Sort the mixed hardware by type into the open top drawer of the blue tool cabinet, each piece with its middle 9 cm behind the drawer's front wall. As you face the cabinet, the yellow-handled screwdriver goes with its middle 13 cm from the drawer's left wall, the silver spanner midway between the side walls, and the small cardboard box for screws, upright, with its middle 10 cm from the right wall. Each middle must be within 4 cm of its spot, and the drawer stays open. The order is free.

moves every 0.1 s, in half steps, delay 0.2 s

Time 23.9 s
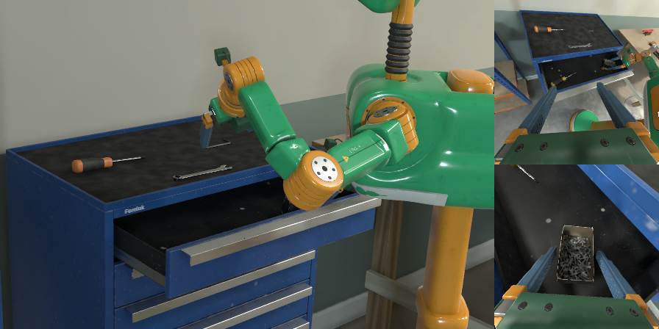C518 R547688727434574492488500599080e603639684 L498609614489565576589472537080e532603543

R497412495
R490402490501496502500
R472406477499490503500e505488527
R452418462499486503500e491496534
R433436452497480504500
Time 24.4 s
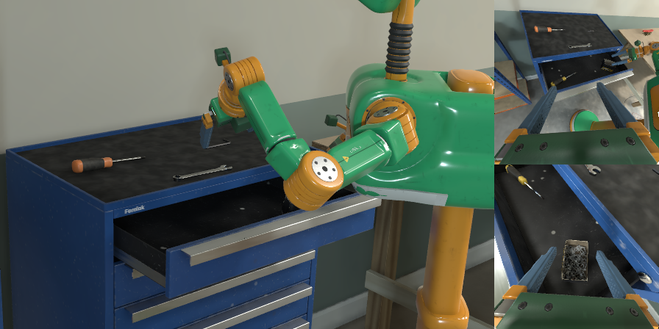C518 R546670727434575492488499599080e608635687 L498609614489565576589472537080e532603543

R421450447497476504500
R412464450498474505500
R406474456497474506500
R401482465497472506500
R399488477498472505500
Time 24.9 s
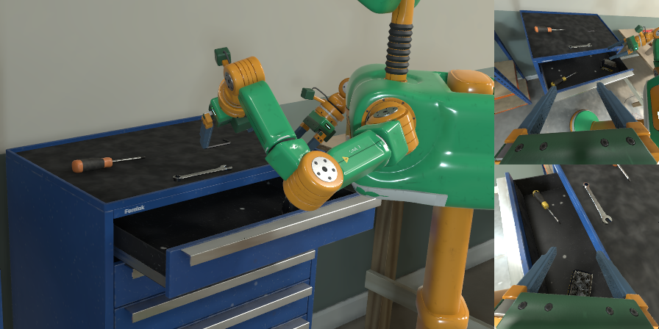C518 R526654714436574479468500595080e598634703 L498609614489565576589472537080e532603543

R399494489498472505500
R399498498498474505495e408474545
R405500508498476505500e406472533
R413502515499480507495e409470522
R429504520501484506500
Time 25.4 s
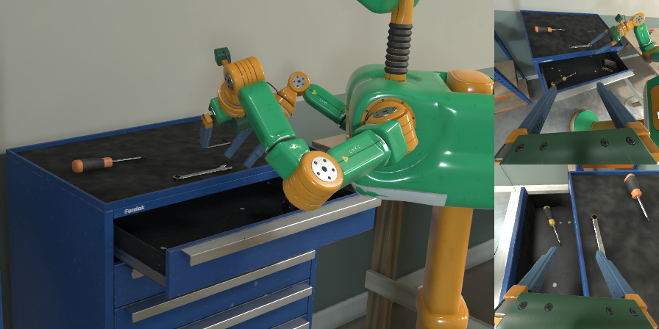C518 R501652710443573462446501584075e579629716 L497609614489565576589472537080e532603543

R447502520501490506495
R472500511500496504500
R492498502502500504495
R500498500
R502498499501500502495
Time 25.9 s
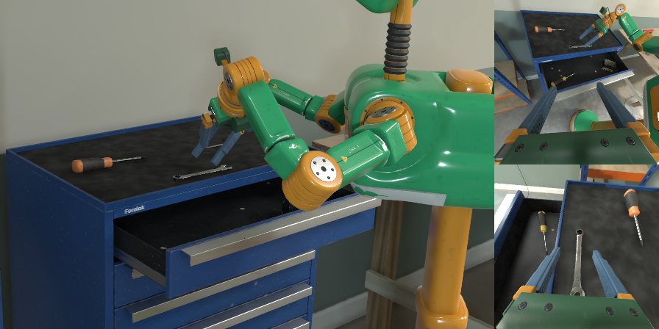C518 R484654714447571453435501576065e560622719 L497609614489565576589472537080e533603543

R502500499500500500500
R502500499500500500495
hold
R502498499500500500495
hold
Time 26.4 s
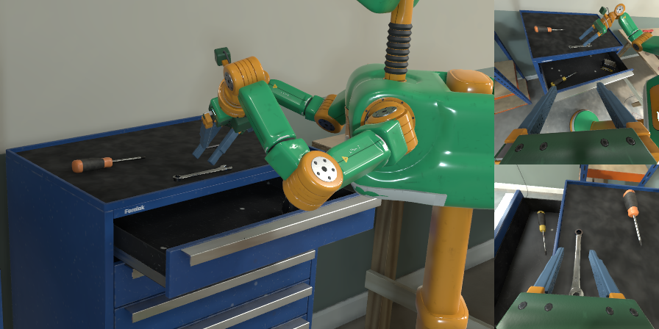C518 R484654714447571454435500576050e560622719 L497609614489565576589472537080e532603543

R503498496500500500495
hold
R502500499501500502496
R501508502
R502524504
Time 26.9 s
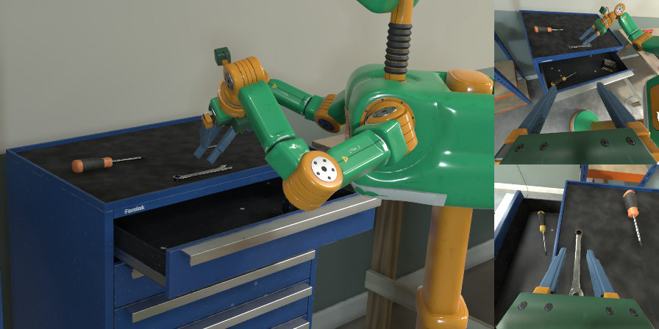C518 R483653714447571453435500576040e560622719 L498609614489565576589472537080e532603543

R500534504
R501532502
R502524499
R504518498
R504510498502500499464
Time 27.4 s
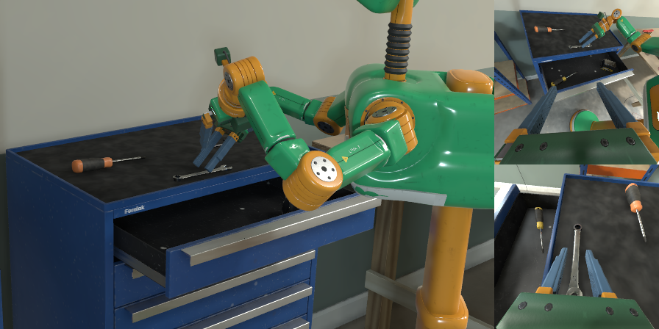C518 R483660715446570453434500575036e560624718 L498609614489565576589472537080e532603543

R502506499
hold
hold
hold
hold
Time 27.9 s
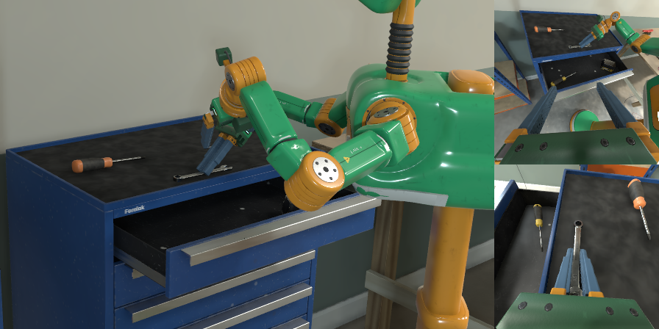C518 R484662715446570454434499576013e559624717 L498609614489564576589472537080e532603543

hold
R500476500
R504448495
R531438477500494500500
R559448454498490501500e548504508
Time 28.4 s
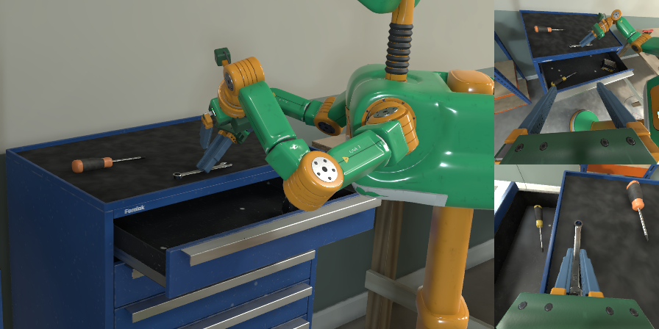C518 R483658715447571454435500576013e559624718 L497609614489565576589472537080e532603543

R579474439498486501500e557520496
R583502435497484499500
R580530438496484497500
R572548443498484496500
R563564452499486498500
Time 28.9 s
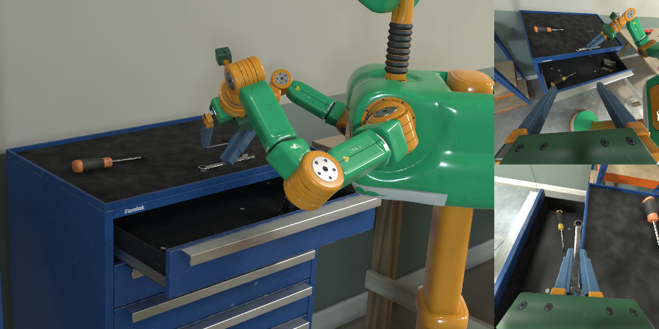C518 R502653701451571449428499569013e577628717 L498609614489565576589472537080e532603543

R555574459499490498500
R545584469499492498500
R533588477
R521584489
R512574496
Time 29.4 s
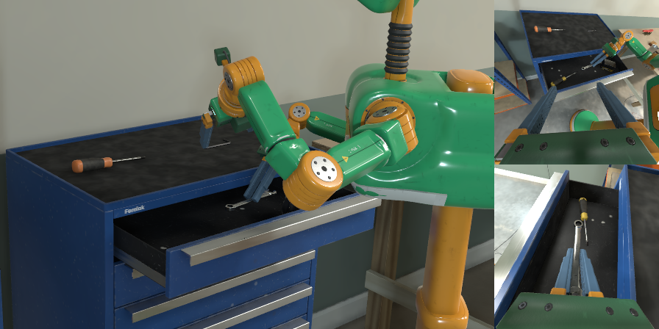C518 R514674691455570444422500563013e589636707 L498609614489565576589472537080e532603543

R506562499
R503550501
R503536501
R504526500502500499500e490510490
R503520501
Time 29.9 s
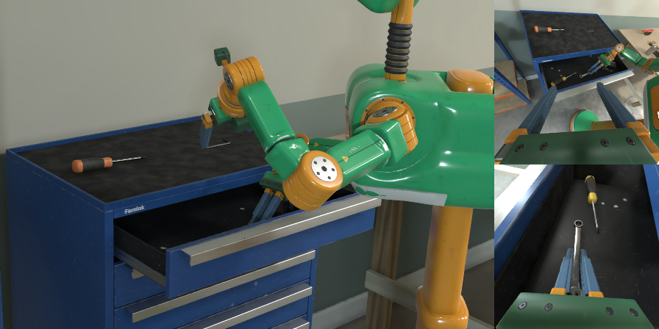C518 R515689691456570444422500562013e588638703 L497609614489565576589472537080e532603543

R500514500
R502508499
hold
hold
hold
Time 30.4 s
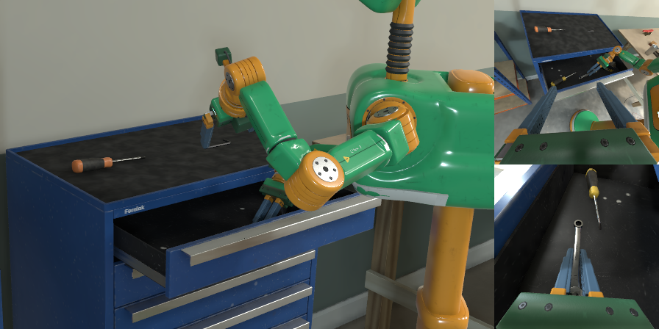C518 R515692691455570445422500562013e586640702 L498609614489564576589472537080e532603543

R502502499502498499513
R502498499502498499517
hold
R504492498
R504468498
R502440499
